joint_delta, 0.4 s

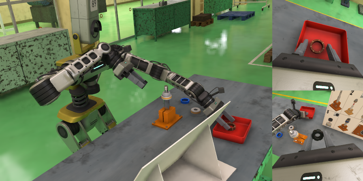R joints 106 48 -76 128 -111 83 -123, 453 -114 265, 74 20 -65, 36 -92 13, 37. L joints 72 6 -66 37 -148 46 40, 757 113 28, 76 0 -64, -1 -100 0, 64. Torso joints 360. Base. Camera 990 -914 663, -53 74 -40, 83 55 -9

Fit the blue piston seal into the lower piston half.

R501499500500500501501490 L504602511711512619530504 B500500500
